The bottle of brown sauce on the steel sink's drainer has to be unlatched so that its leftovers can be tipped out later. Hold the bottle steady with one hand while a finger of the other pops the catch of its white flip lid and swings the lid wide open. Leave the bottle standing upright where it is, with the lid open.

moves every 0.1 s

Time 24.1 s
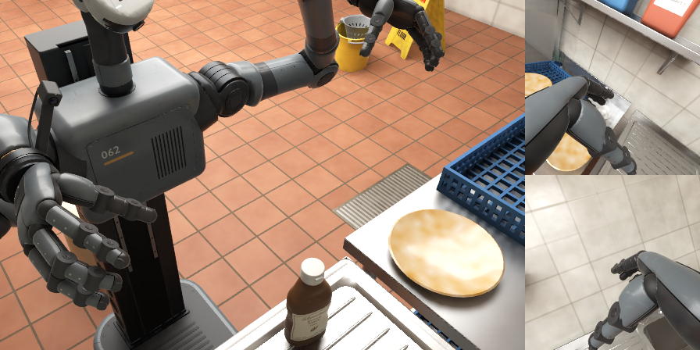C542 R466594329591537481497462408096t517487622i529606624m506607625r482607621e369653338 L558597435494550414400496504096t517513622i529394624m506393625r482393621e533652523

hold
Lm500502500
Lm500519499r501511502
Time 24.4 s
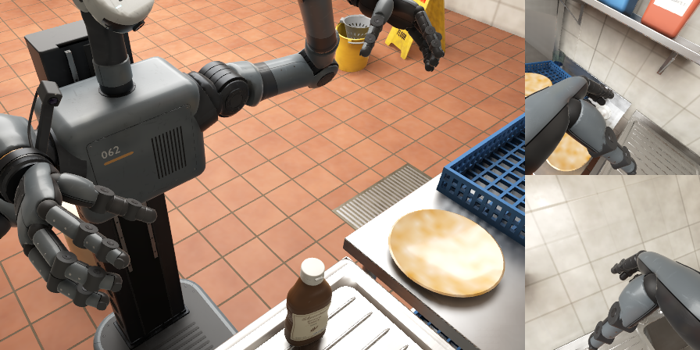C542 R466594329591537481497462408096t517487622i529606624m506607625r482607621e369653338 L558597435494550414400496505096t517513622i529394624m506395625r482393621e533652523

Lm500544486r504542495
Li500501500m500555464r505563468
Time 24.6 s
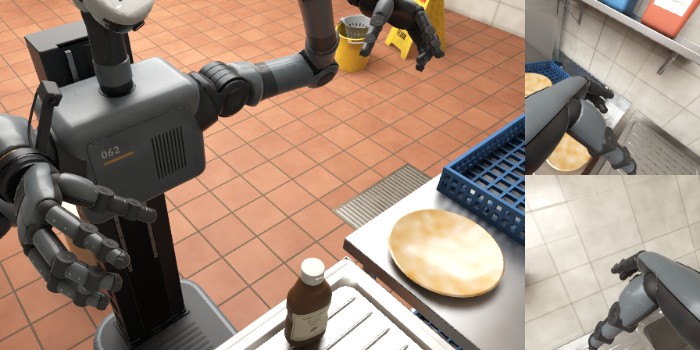C542 R466594329591537481497462408096t517487622i529606624m506607625r482607621e369653338 L558597435494550414400496505086t517513622i529394624m506427617r485423620e533652523

Lm500541458r504551450
Lm500518469r501523457
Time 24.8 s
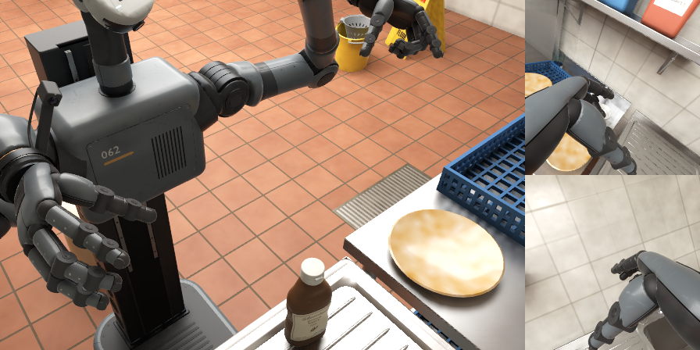C542 R466594329591537481497462408096t517487622i529606624m506607625r482607621e369653338 L558597435494550414400496504072t517513622i529395624m506454586r487460582e533652523

hold
R500500500 Lm500501494r500501493
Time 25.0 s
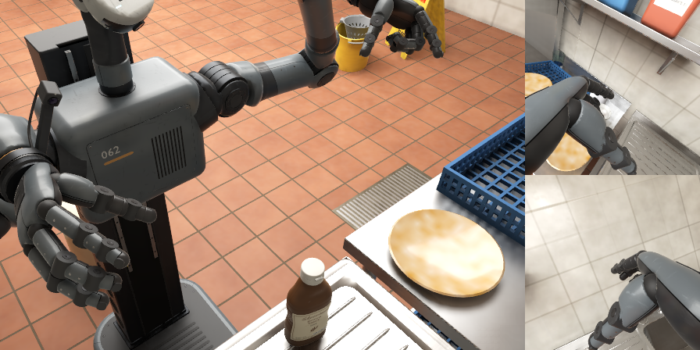C542 R466594329591537481497462408096t517487622i529606624m506607625r482607621e369653338 L558597435494550414400496504071t517513622i529395624m506456579r487460571e533652523

Lm500500496r500500495
R501505502501499501500t500506502i499494501m500494500r501494500 L500504496500503499500r500499496
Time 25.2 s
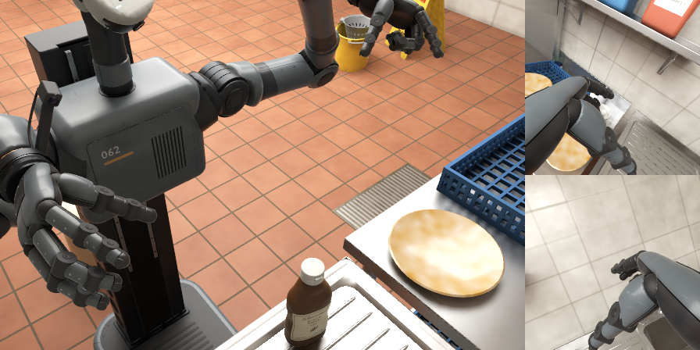C542 R466594329591537482497462408096t517487622i529606624m506607625r482607621e369653339 L558597435494550414400496505071t517513622i529395624m506456576r487461568e533652523

R503513506501499502500t500511502i499489501m500488500r501488500 L500510491499507497500
R505522510502498503500t500512501i499488501m500488500r501488500 L500517485498511495500
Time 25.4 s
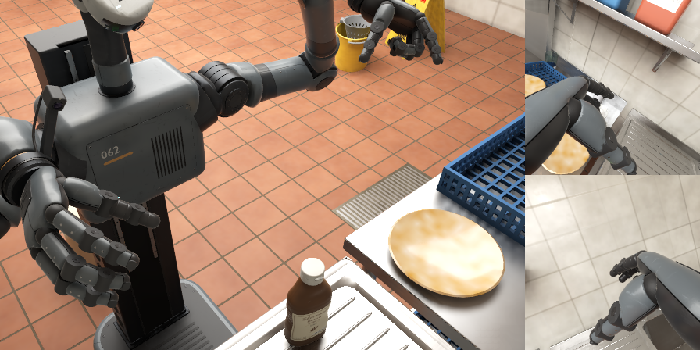C542 R467598331590539483498463407086t517495624i528597625m506598625r483598621e368654339 L558599433490550414401499512071t517513622i529395624m506456575r487460567e533654523

R507528513503497504500t500505500i500495500m500495500r500496500 L501523481497514494500
R509531515504496504500t500503500i500497500m500496500r500496500e499513504 L501525478497516493500
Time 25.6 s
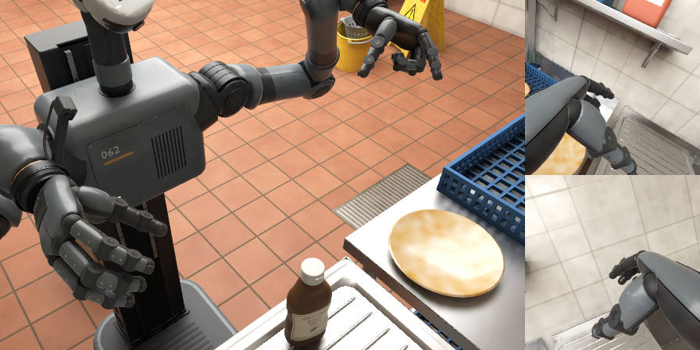C542 R469604334590542486502465406079t517499624i528594625m506595625r483595621e367657340 L558605428482549415403504523071t517513622i529395624m506456575r487460567e532660522

R509532515504496505500m500499500e500515503 L500525477497517493500
R509533514504496505500t500510501i500495501m500497500 L499526478497517493500
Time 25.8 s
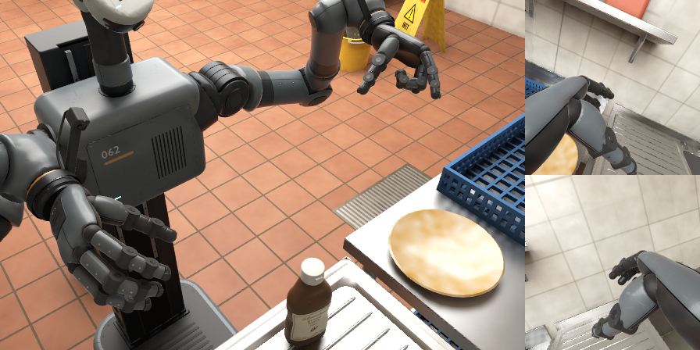C542 R471612337588546490506468405076t517500624i528592625m506594625r483593621e367660341 L558610423474549417407510535071t517513622i529395624m506456575r487460567e531665521

R509532514503496505500t500501500i500499500m500499500 L500526478497517493500
R509532515503496505500t500507500i500496500m500497500 L499525478497517493500
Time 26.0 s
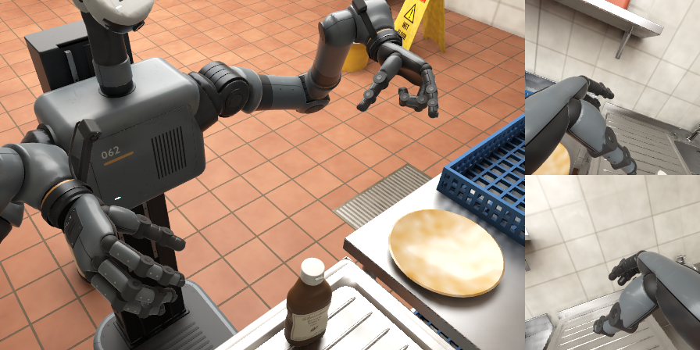C542 R473619341587549494510471405071t517504624i528590625m506593625r483592621e367662341 L557616418466549420413516547071t517513622i529395624m506456575r487460567e530670520

R509532515504496504500t500496499i500503499m500499500 L499525478497517493500
R510532515504496504500t500504500i500499500m500498500e502512505 L499526478498516493500
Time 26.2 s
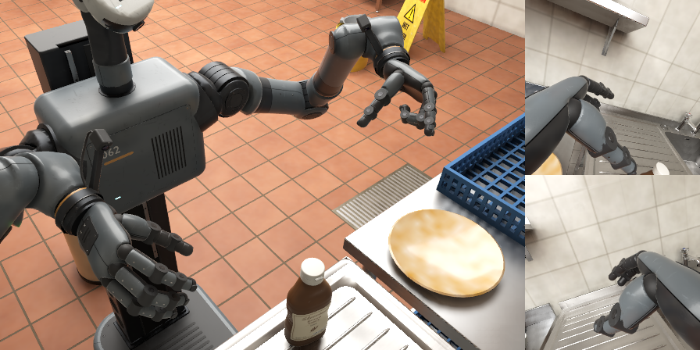C542 R475626344586552498513474404070t517504624i528591625m506591625r483592621e366664343 L557622413458549424421521557071t517513622i529395624m506456575r487460567e530674518

R511532514504496505500t500496500i500502500m500501500 L498526478498516493500
R511531514504496505500t500497500i500501500 L498526479497517493500
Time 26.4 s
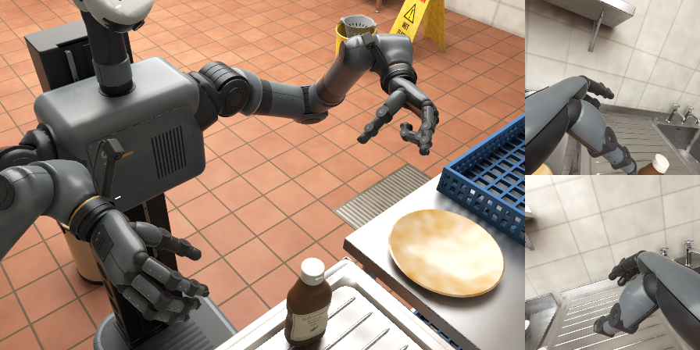C542 R477633347584555502517477404071t517504624i528591625m506592625r483592621e366667343 L556628409452551429430526566071t517513622i529395624m506456575r487460567e530676515

R511531514503496505500m500501500 L498526479497517493500
R512531514503496505500 L497526479497516493500
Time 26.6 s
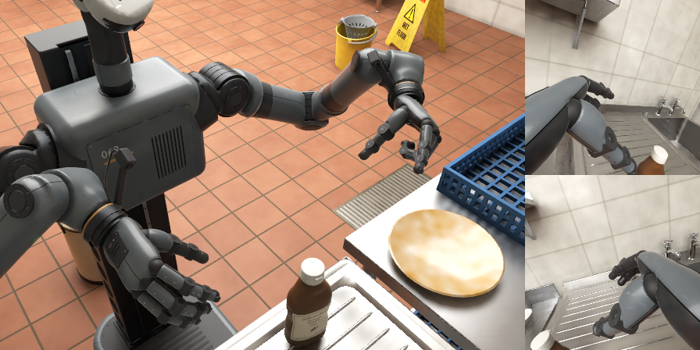C542 R479640351581558506521480404074t517502624i528592625m506592625r483592621e366668344 L555634404446552434440531574071t517513622i529395624m506456575r487460567e531678511

R512531514504496504500e505511503 L496525479497516493500
R513531514504496504500e507512502 L496526479497517493500
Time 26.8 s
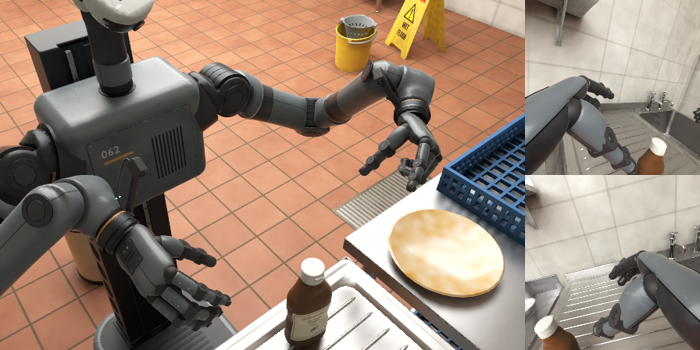C542 R482647354580560510524484404074t517501624i528592625m506592625r483592621e367670344 L554639400440554440452536580071t517513622i529395624m506456575r487460567e532680507

R514531514503496505500e508509501 L495526479498517493500
R515531514503496505500e509508501 L494527480498516492500
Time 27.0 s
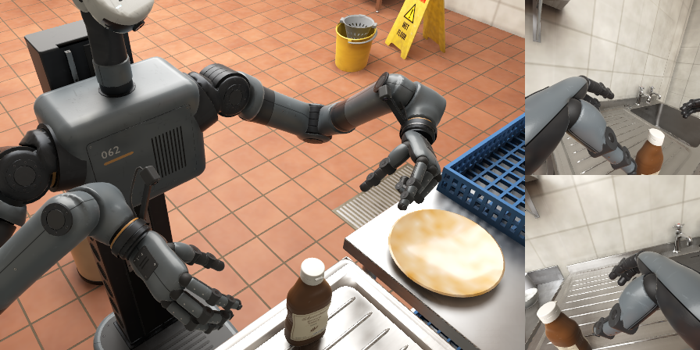C542 R485654357577563513528486405074t517501624i528592625m506592625r483592621e369672345 L553645395436556447465539585071t517513622i529395624m506456575r487460567e533682502

R515530514504496504500e510509501 L494527481497516492500
R516529514504496504500e513510501 L492527482497516493500
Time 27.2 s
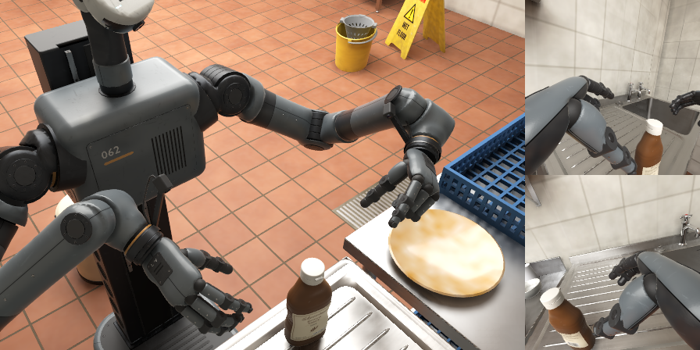C542 R489661361574565518531490405074t517501624i528592625m506592625r483592621e371674345 L551652391433559454478543588071t517513622i529395624m506456575r487460567e534683497

R517528513504496505500e515510501 L491526482497516493500
R519528512504496505500e517510501 L490526483497516493500
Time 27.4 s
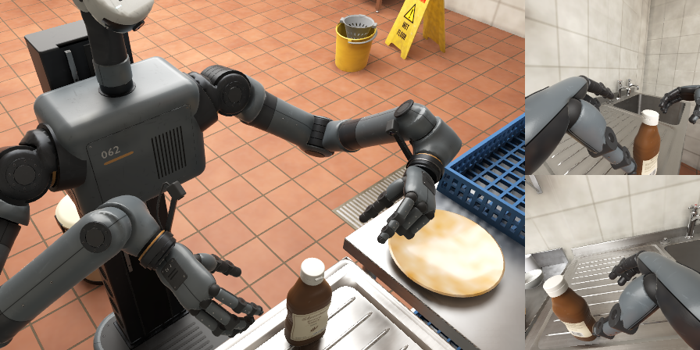C542 R492667364571567522534494406074t517501624i528592625m506592625r483592621e375677345 L549658388431561461491546589071t517513622i529395624m506456575r487460567e535684492

R521528512503496504500e519510501 L488527484498517493500
R519523510503497504500e518509501 L488524488498515493500
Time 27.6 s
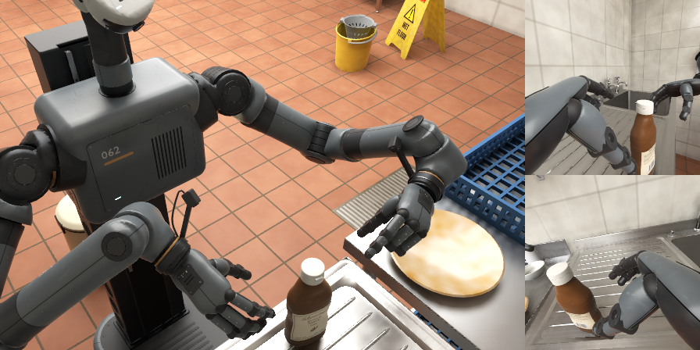C542 R497673366568568525537497407074t517501624i528592625m506592625r483592621e379679345 L546664385430565470505547588071t517513622i529395624m506456575r487460567e536685486

R515516507502498503500 L490518492498511495500
R509509505501499502500 L493510496499506497500
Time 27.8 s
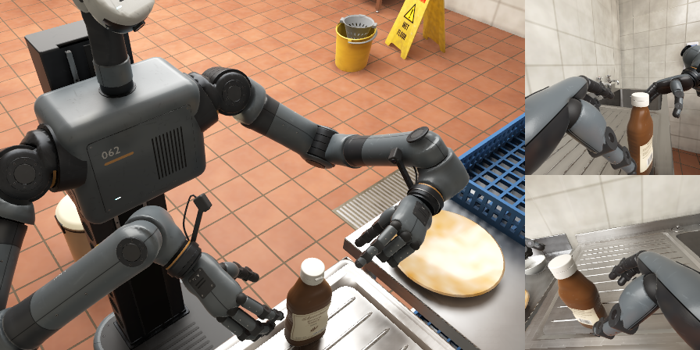C542 R500677368567569527538500408074t517501624i528592625m506592625r483592621e382680346 L544667383430566474513548587071t517513622i529395624m506456575r487460567e536685483

R504503503 L496503499
hold
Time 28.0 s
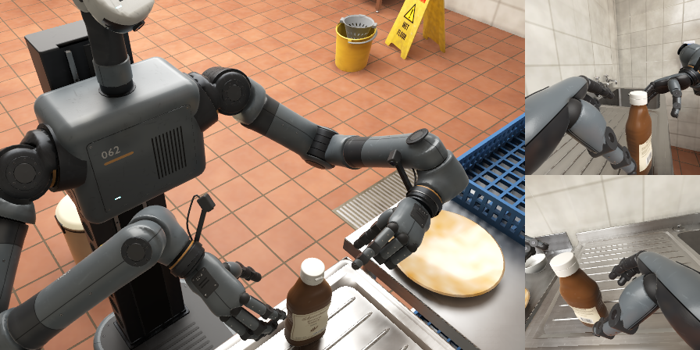C542 R501677368566570527538500407074t517501624i528592625m506592625r483592621e384681346 L544668383430567474514548587071t517513622i529395624m506456575r487460567e536685482

hold
R501501499 L500500499
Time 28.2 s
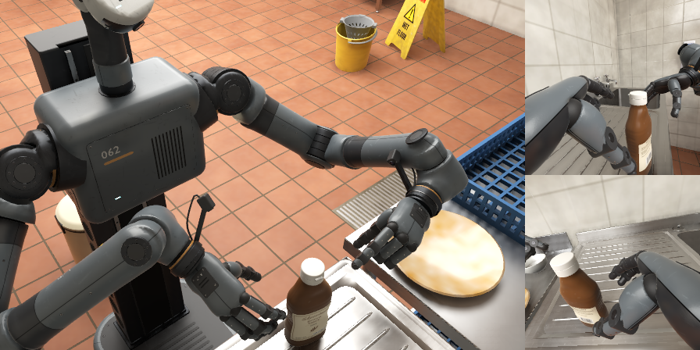C542 R501677368566570527538500407074t517501624i528592625m506592625r483592621e384681346 L544668383430567474514548587071t517513622i529395624m506456575r487460567e536685482

R510504499500499500500 L497502496
R521507500 L494503492500499500500
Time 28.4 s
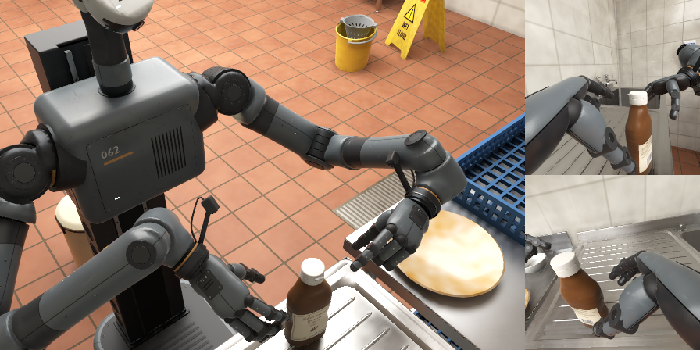C542 R504678368566570528539500408074t517501624i528592625m506592625r483592621e385681346 L543668382430567474514548587071t517513622i529395624m506456575r487460567e536686482

R527509502501499500500 L491504490500498500500
R530512505501498499500 L489505491500498500500
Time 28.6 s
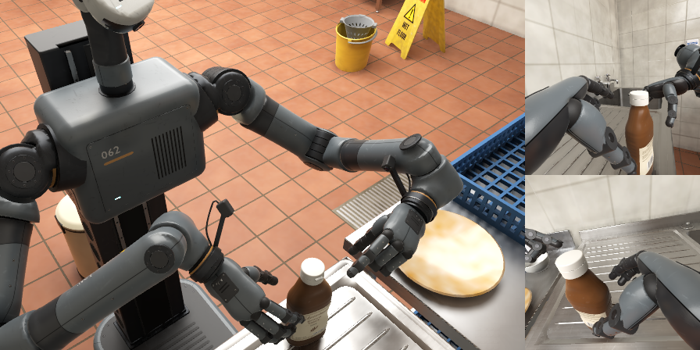C542 R510680368566570529540501408074t517501624i528592625m506592625r483592621e390682346 L541669380431567473512548587071t517513622i529395624m506456575r487460567e535686481

R529513508500498499500 L487506493500498500500
R527513509t500501500i500497500m500497500r500497500e523508507 L486505494
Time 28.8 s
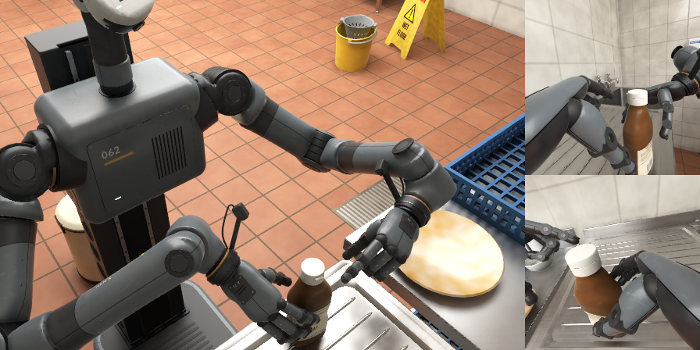C542 R516683370566569530541500409074t517501624i528592625m506592625r483592621e395683346 L538671378431567472511548587071t517513622i529395624m506456575r487460567e534688482

R520510507500499500500t500503500i500495500m500495500r500495500e518507507 L488504496500499500500
R513508505 L492502498500499500500
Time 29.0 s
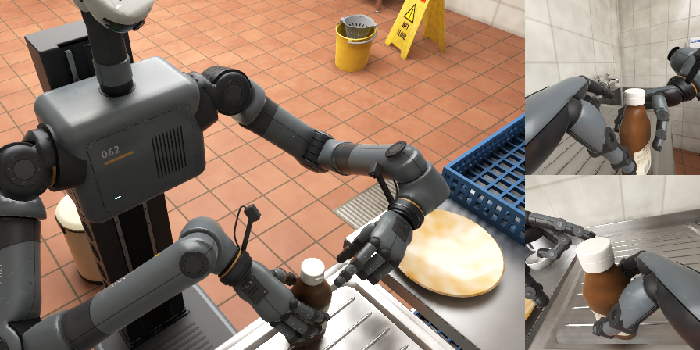C542 R520686372565570530542501409069t517503624i527588625m506589625r484589621e400684348 L536671377431567472511547587071t517513622i529395624m506456575r487460567e533688482

R506504503t500503500 L496501499
Rt500499500
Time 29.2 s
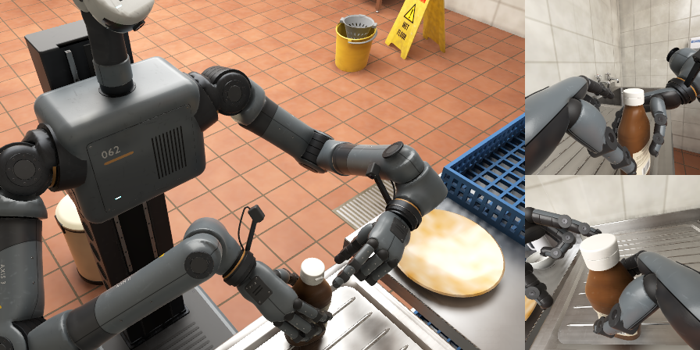C542 R521686372565569530542500409066t517504624i527587625m506587625r484587621e401685349 L535672377432567472510548587071t517513622i529395624m506456575r487460567e533689482

Rt500504500i500497500m500498500
Rt500500499i500498500r500498500
Rt500503500i500495500m500495500r500495500
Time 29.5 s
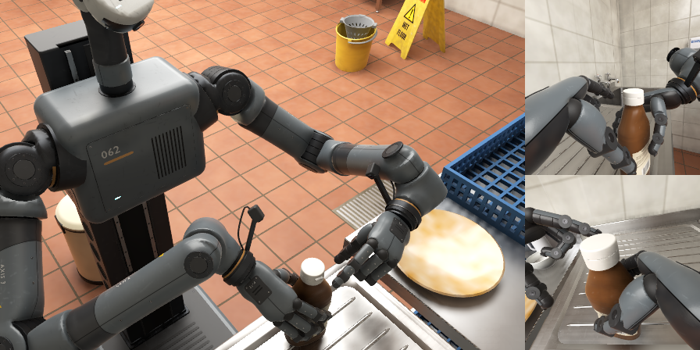C542 R521686372565569530542500409063t517506624i527585625m506586625r484586621e401685349 L535672377432567471510548587071t517513622i529395624m506456575r487460567e533689482

Rt500504500i500495500m500495500
Rt500505500i500495500m500495500r500495500
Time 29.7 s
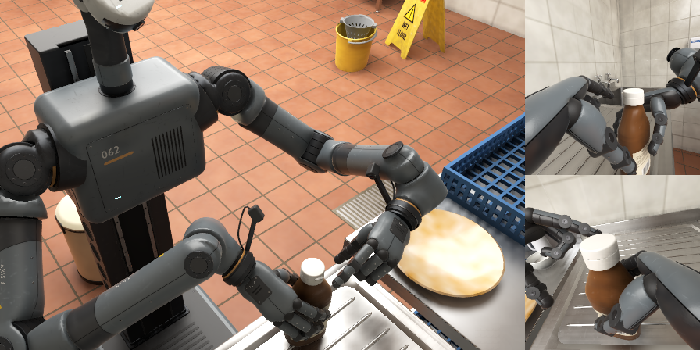C542 R521686372565569530542500409057t517508624i527581625m506582625r484583621e401685349 L535672377432567471510548587071t517513622i529395624m506456575r487460567e533689482

Rt500504500i500495500m500495500r500495500
Rt500504500i500495500m500495500r500495500
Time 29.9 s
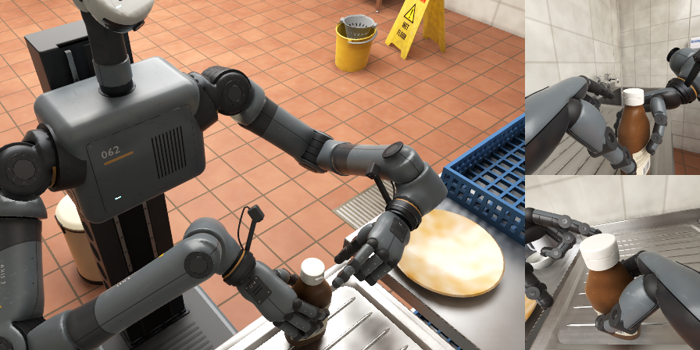C542 R521686372565569530542500409052t517510624i526579625m506579625r484580621e401685349 L535672377432567471510548587071t517513622i529395624m506456575r487460567e533689482

Rt500504500i500495500m500495500r500495500
Rt500504500i500500499m500500499r500495500
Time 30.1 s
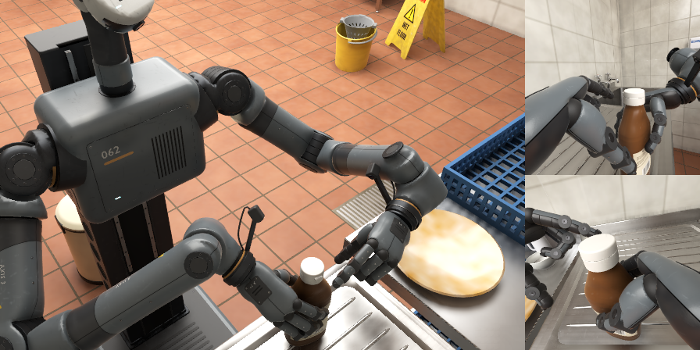C542 R521686372565569530542500409048t517513624i526576625m506577625r485577621e401685349 L535672377432567471510548587071t517513622i529395624m506456575r487460567e533689482

Rt500504500i500501500m500501500r500495500
Rt500505500r500495500
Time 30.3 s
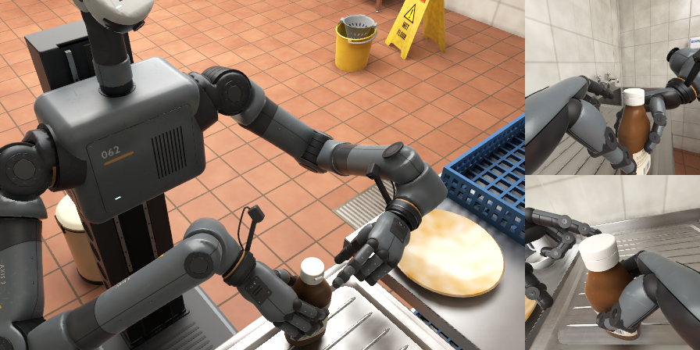C542 R521686372565569530542500409048t517514624i526578625m506579625r485575621e401685349 L535672377432567471510548587071t517513622i529395624m506456575r487460567e533689482

Rt500501500r500499500
Rt500510498i500494499m500497499r500498499
Rt501521496i499488498m500494498r500496499
Rt502527494i499485497m500492498r500495499 L500500500
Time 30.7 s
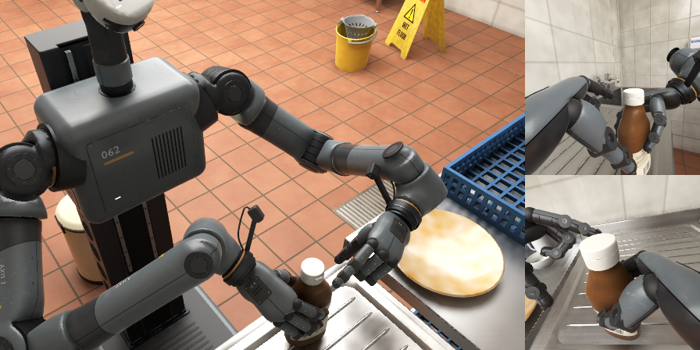C542 R521686372565569530542500409044t517517623i526577624m506578624r485576621e401685349 L535672377432567471510548587071t517513622i529395624m506456575r487460567e533689482

hold
Rt502527493i499484497m500491498
hold
hold
Rt502527494
hold
R499499499
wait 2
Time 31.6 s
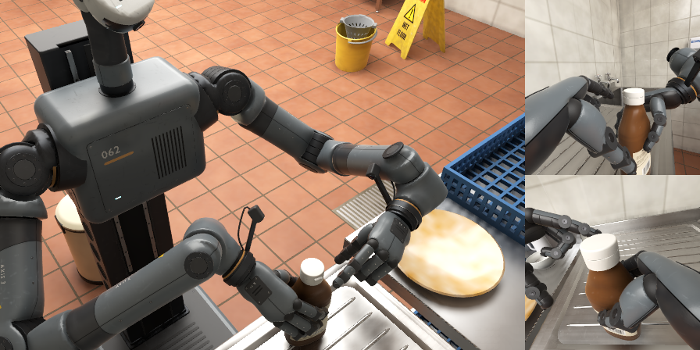C542 R521686372565569530542500409043t517517623i526576624m506577624r485575621e401685349 L535672377432567471510548587071t517513622i529395624m506456575r487460567e533689482

L491503499
L483507498
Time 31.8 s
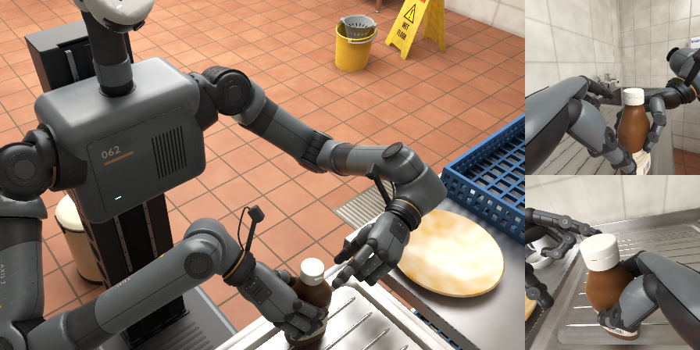C542 R521686372565569530542501409043t517517624i526576624m506577624r485575621e401685349 L534672377432567471510548587071t517513622i529395624m506456575r487460567e533689483

R499499500 L484507501
L488503503
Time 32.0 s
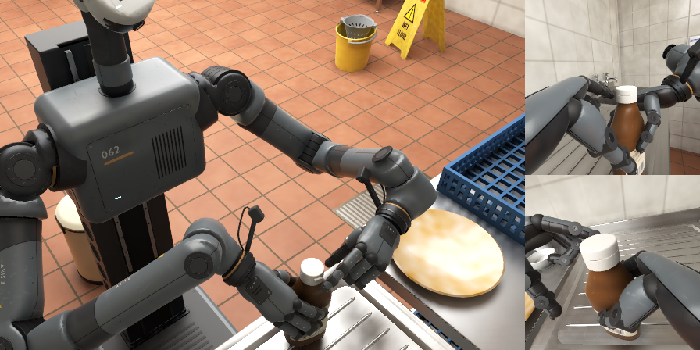C542 R521686372565569530542501409043t517517624i526576624m506577624r485575621e401685349 L530674377432567471510548587071t517513622i529395624m506456575r487460567e531691484

L493501506
L495500508
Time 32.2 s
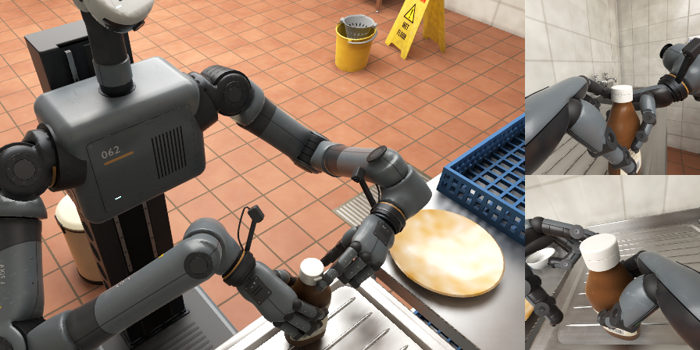C542 R521686372565569530542501409043t517517624i526576624m506577624r485575621e401685349 L528674378432567471510548587071t517513622i529395623m506456575r487460567e530692485

L497494506
L498489502500500500500
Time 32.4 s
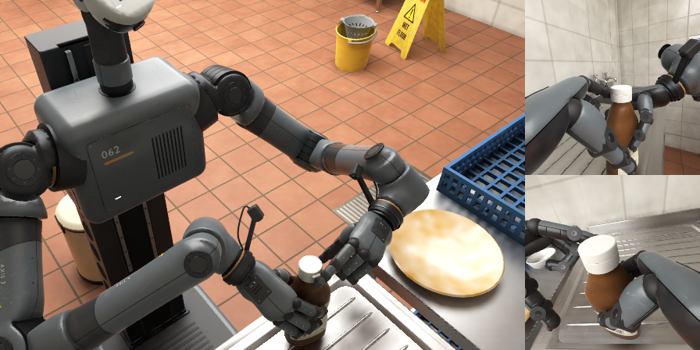C542 R521686373565569530542500409043t516516624i526574624m506576624r485575621e401685349 L528673379432567471510547588071t517513622i529395623m506456575r487460567e530692487

Rt504529493i499487498m500493499 L499487500
L500487500
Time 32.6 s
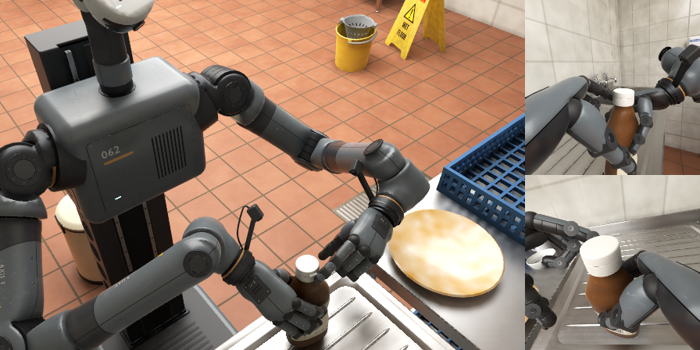C542 R521686372566569530542500409043t516516624i526574624m506576624r485575621e401685348 L528671379432567472510547588070t517513622i529398624m506456575r487460567e531691486

L499487501i500496499
L498489503i500497499
